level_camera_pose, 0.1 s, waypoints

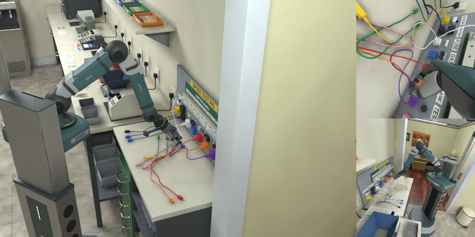R 16 1067 1597, 59 68 -44, 32 30 90, 2, tips 15 35 125, 16 59 126, 7 45 62. Base. Camera 2007, 0 50 87, 100 0 0
R504767649559568456532530590002t500500500i500500500m500500500 B500500500

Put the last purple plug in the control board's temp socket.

R505762653562566457523537590000t503518494i503482493
